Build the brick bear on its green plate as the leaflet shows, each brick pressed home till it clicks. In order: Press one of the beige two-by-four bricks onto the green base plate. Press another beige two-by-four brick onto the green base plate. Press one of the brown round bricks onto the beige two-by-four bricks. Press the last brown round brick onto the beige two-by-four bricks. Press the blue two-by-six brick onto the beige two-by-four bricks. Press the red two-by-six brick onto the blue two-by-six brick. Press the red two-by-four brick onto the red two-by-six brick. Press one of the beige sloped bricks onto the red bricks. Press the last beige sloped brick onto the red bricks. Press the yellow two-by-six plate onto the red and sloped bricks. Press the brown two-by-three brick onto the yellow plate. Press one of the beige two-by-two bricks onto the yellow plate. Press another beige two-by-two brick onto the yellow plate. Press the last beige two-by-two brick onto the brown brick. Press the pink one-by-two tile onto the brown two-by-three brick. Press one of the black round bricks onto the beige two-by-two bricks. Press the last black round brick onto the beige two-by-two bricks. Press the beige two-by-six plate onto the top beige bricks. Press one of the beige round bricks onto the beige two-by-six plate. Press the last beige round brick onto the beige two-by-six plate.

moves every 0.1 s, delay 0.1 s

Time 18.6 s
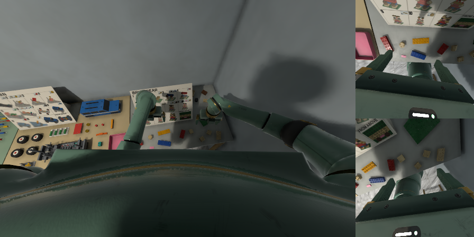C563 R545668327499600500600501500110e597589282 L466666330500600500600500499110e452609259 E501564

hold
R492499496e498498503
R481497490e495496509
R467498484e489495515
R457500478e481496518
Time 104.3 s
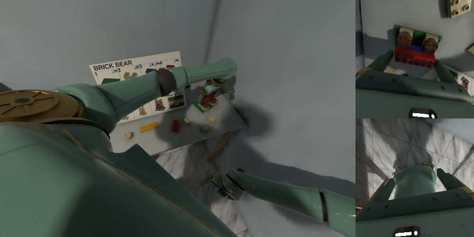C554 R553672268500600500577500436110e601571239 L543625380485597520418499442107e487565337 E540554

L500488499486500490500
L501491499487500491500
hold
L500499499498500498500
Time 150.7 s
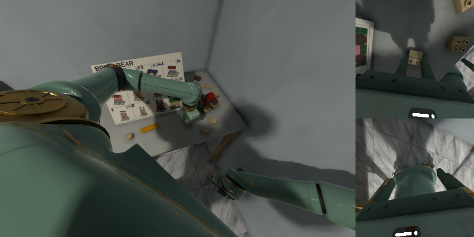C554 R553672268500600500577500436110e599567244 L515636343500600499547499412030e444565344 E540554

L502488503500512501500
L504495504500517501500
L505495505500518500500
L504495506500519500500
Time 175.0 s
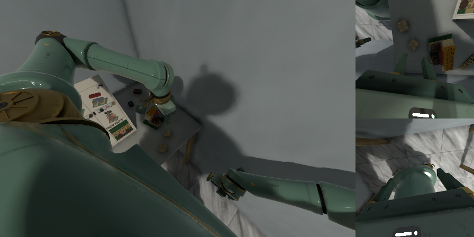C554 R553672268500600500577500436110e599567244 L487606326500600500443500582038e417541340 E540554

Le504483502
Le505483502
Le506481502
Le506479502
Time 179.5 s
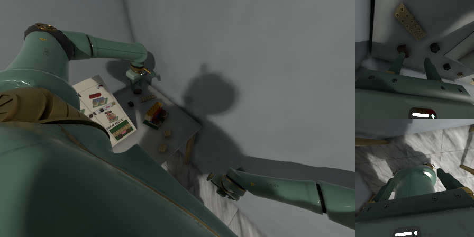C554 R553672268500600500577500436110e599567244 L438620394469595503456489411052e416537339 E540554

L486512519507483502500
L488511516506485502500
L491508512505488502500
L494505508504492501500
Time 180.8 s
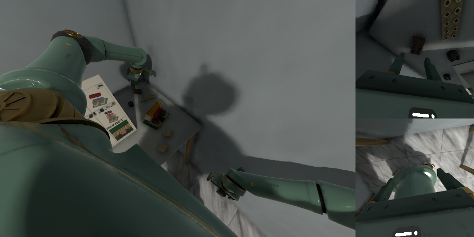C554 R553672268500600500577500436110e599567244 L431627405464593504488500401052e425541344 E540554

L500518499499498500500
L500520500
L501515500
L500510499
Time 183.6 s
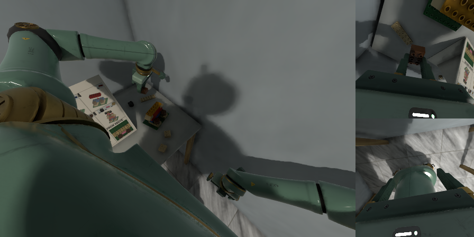C554 R553672268500600500577500436110e599567244 L453607374466593513466501406030e410535336 E540554

L530503458499508500500e514496509
L526505463499507500500e516496510
L520506471499505500500
L514504480499503500500
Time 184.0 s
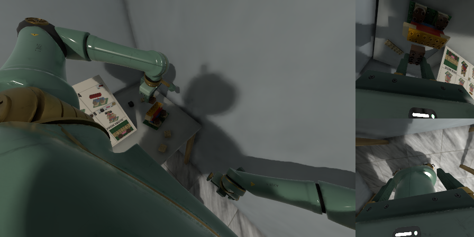C554 R553672268500600500577500436110e599567244 L466608357468593516456500410030e415533339 E540554

L509503486499502500500
L505501492
L502501497500501500500
L501500499
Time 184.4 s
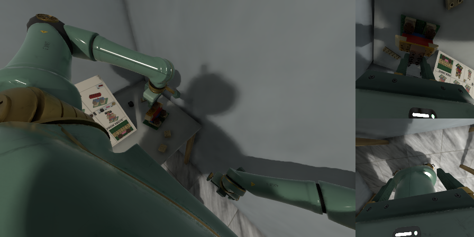C554 R553672268500600500577500436110e599567244 L470609351468593517453500412030e419533341 E540554

hold
hold
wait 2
L500503499
L499507499
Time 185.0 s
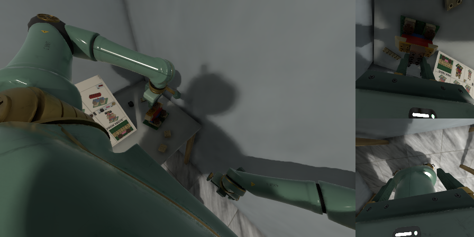C554 R553672268500600500577500436110e599567244 L470609351468593517452500412030e420533342 E540554

L499507500
L499505500
L500503500
L500502499
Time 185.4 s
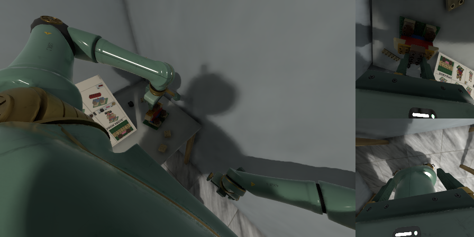C554 R553672268500600500577500436110e599567244 L470612351468593517452499412030e420534342 E540554

L500502499
hold
L500504500
L499506500
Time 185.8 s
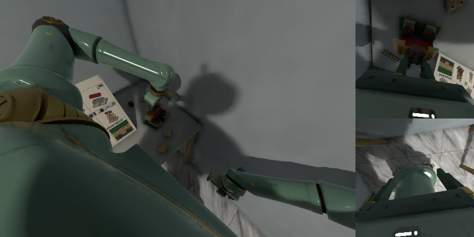C554 R553672268500600500577500436110e599567244 L470613351468593517452500412030e421534342 E540554

L499507500
hold
L499502500
L499500500
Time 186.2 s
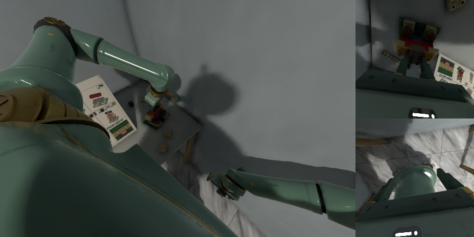C554 R553672269500600500577500436110e599567245 L470614351468593517452500412030e421534343 E540554

L500499500
hold
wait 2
L500499500500500500515
L500499500500500500513
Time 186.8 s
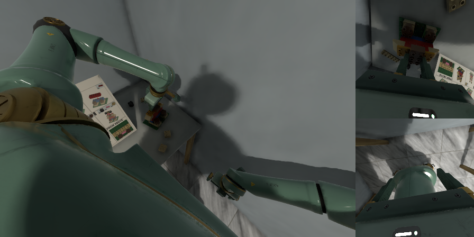C554 R553672268500600500577500436110e599567244 L470613351468593517452499412030e421534342 E540554

hold
hold
hold
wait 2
L499488499
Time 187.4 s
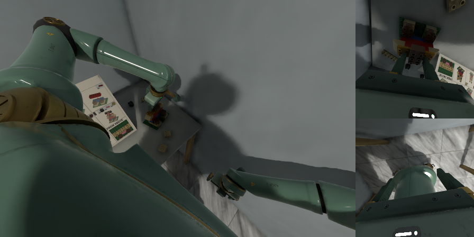C554 R553672268500600500577500436110e599567244 L470613351468593517452499412043e421534342 E540554

L500478497500499499508
L506479489501495497500
L512487481501490495500
L517493474500486493500
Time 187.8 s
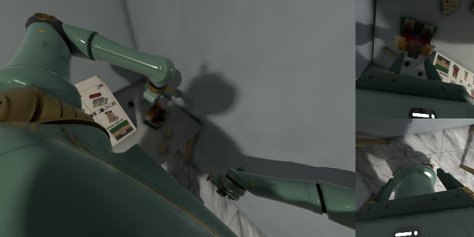C554 R553672268500600500577500436110e599567244 L472606348470594516456502410051e419532341 E540554

L519497471500484491500
L518507471499483491500
L517517474499484491500
L515526477498484490500
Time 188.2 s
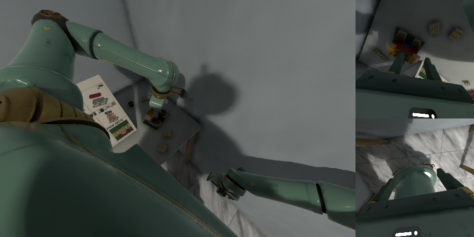C554 R553672268500600500577500436110e599567244 L478606338477597511476506403051e423531343 E540554

L514529480498484490500
L512531481497484490500
L511530483497485490500e502513501
L510526486497487491500
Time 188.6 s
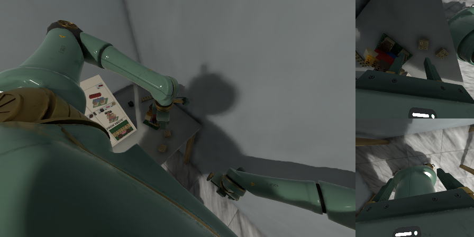C554 R553672268500600500577500436110e599567244 L485619329490599504502504400051e426537344 E540554

L508520489498489492500
L505514492498493494500
L503509495499496496500
L502505497499498498500
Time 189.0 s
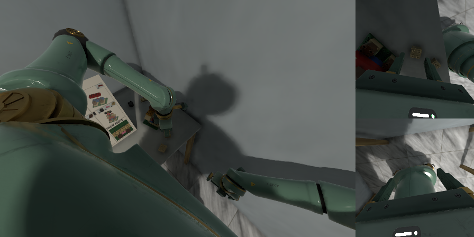C554 R553672268500600500577500436110e599566244 L488627325499600500516501401051e426541344 E540554

hold
L500500499500499500500
hold
hold
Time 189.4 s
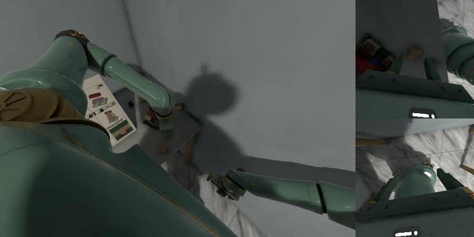C554 R553672268500600500577500436110e599567244 L488628324500600500518500402051e426541344 E540554

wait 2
L499508500
L499516500
L499519500
L500515499
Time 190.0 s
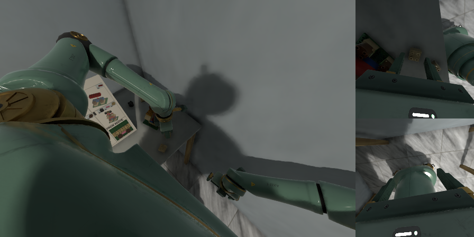C554 R553672268500600500577500436110e599567244 L488631324500600500518500402051e427543345 E540554

L500510499
L500506500
hold
hold
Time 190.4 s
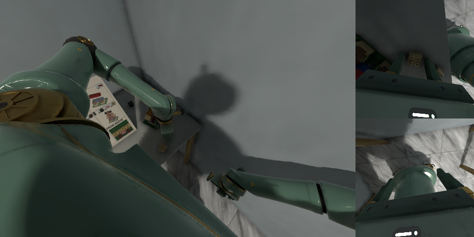C554 R553672268500600500577500436110e599567244 L488636324500600500518500402051e429545345 E540554

hold
L500500500500499500460
L500500500500499500460
L500500499500500500460
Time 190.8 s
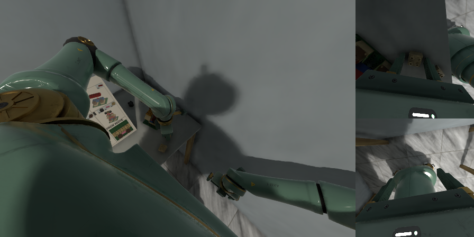C554 R553672268500600500577500436110e599567244 L488636324500600500518500402050e429546345 E540554

L500499499500500500490
L500499500500500500490
L500499500500500500490
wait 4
L500485500
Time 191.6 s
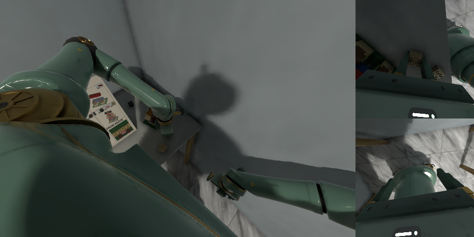C554 R553672268500600500577500436110e599567244 L488636324500600500519500402030e429546345 E540554

L499472501500499500500
L497468505500494500500
L496472510500489500500
L494472515499484500500
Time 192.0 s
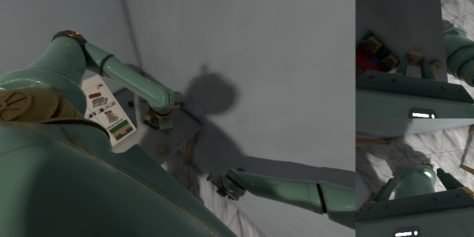C554 R553672268500600500577500436110e599567244 L488627325500600500522500402030e425542344 E540554

L493471517500483500500
L493469518500482500500
L493470518500482501500
L492471520500481501500
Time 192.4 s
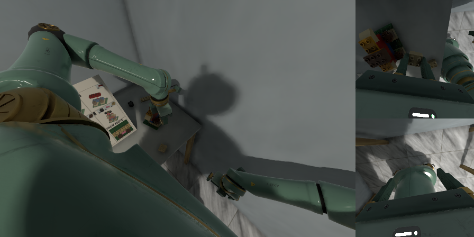C554 R553672268500600500577500436110e599567244 L485615332501600500544499410030e417537340 E540554

L491473521500482501500
L490477525500482500500
L489483528500482500500
L488493531500482500500
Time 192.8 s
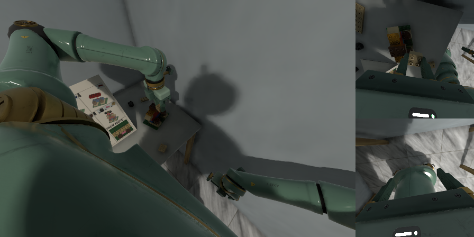C554 R553672268500600500577500436110e599567244 L481603343501600499569499427030e411534336 E540554

L488500532500482501500
L489505528500484501500
L491505521501488500500
L494504514501492500500e499497500
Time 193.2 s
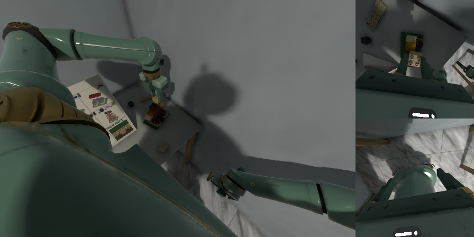C554 R553672268500600500577500436110e599566244 L476604355500600499584500446030e408535335 E540554

L497503509500495500500
L499502505
L499501501500499500500
L499500500
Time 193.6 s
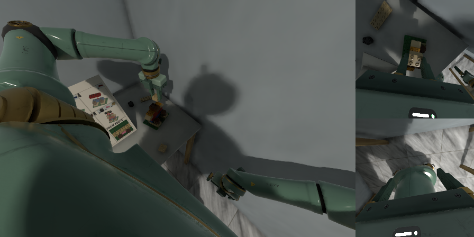C554 R553672268500600500577500436110e599567244 L475605358500600499587500451030e409534335 E540554

hold
hold
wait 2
L500503499
L500507499
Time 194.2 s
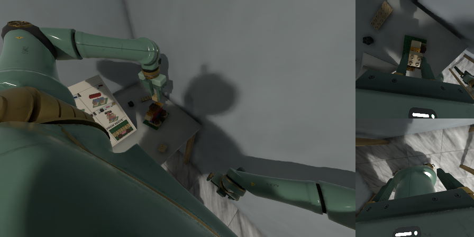C554 R553672268500600500577500436110e599567244 L475605358500600499588500452030e408534335 E540554

L500512499501500500500
L500514499
L499512498
L498507498
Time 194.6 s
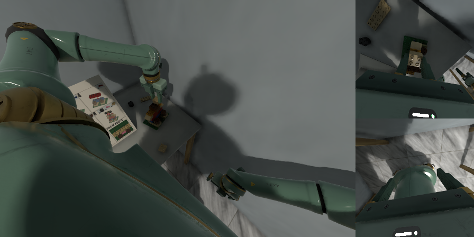C554 R553672268500600500577500436110e599567244 L475610358500600500588500452030e409535335 E540554

L499505498
L499504499
L500503500
L500502500
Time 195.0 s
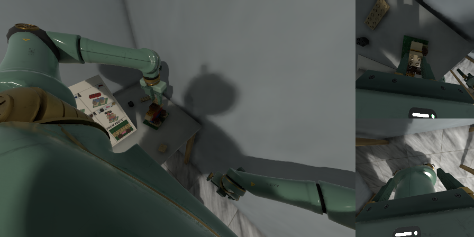C554 R553672268500600500577500436110e599567244 L474613358500600500587500452030e409536335 E540554

L500502499
L500502499
L500504499
L500507499
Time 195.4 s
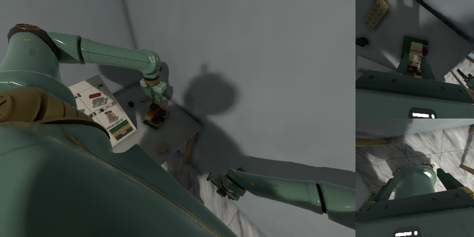C554 R553672268500600500577500436110e599567244 L475613358500600500588500452030e409536336 E540554

L500508499
hold
L499503499
L499501499
L499500499
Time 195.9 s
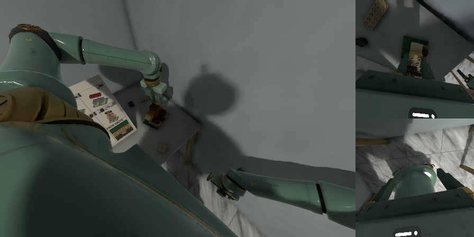C554 R553672268500600500577500436110e599567244 L475614358500600500588500452030e410536336 E540554

hold
hold
L500500500500500500514
L500500500500500500513
hold
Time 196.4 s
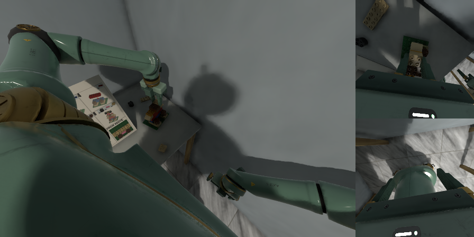C554 R553672268500600500577500436110e599567244 L474614358500600500588500452042e409536335 E540554

hold
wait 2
L500487500
L502477498
L512475488
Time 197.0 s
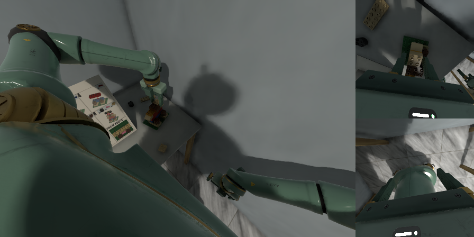C554 R553672268500600500577500436110e599567244 L474613358500600500587500452043e409536335 E540554

L524481477
L534484470
L538487467
L534490469e532486516
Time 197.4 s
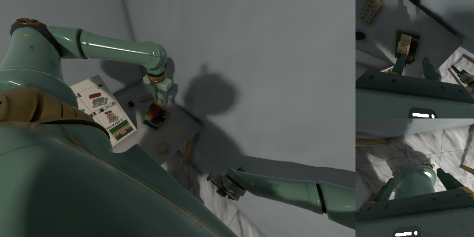C554 R553672268500600500577500436110e599567244 L483604350500600501588500452043e413533338 E540554

L527494475
L519497483
L512499489
L506500494
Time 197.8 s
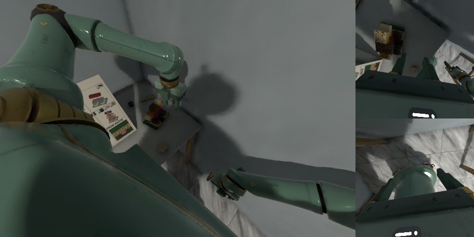C554 R553672268500600500577500436110e599567244 L494601340500600501587500452043e425528344 E540554

hold
L501499498
L500499499
hold
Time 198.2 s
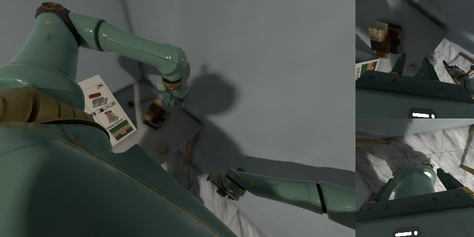C554 R553672268500600500577500436110e599567244 L497601338500600500588500452043e427528344 E540554

hold
B496499504
B485497518
B470492536
B458488551
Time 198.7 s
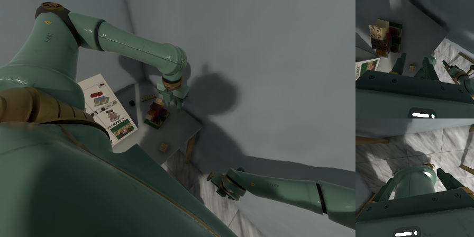C554 R552672268499600500577500436110e598566243 L496601338500600500588500452043e426528343 E540554

B451485561
L500499499500500500500 B449485562
L501500500 B454487556
B465491543
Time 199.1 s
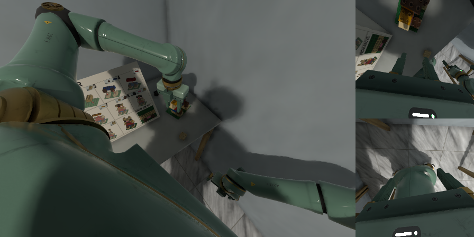C554 R553672268500600500577500436110e599567244 L497601338500600500587500452043e427528344 E540554

B480496523
B488500514
B482503521
B468506537
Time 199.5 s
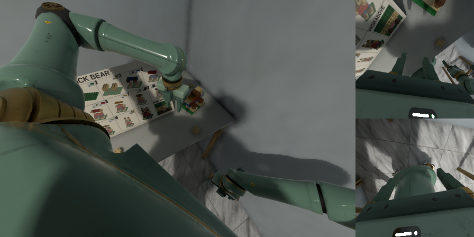C554 R553672268500600500577500436110e599567244 L497601338500600500587500452043e427528344 E540554

B455507552
B449508560
B449508560
B456507553
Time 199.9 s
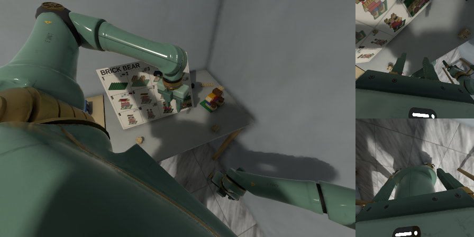C554 R553672268500600500577500436110e597567245 L497601338500600500588500452043e423528341 E540554

B469505538
B484503519
hold
hold
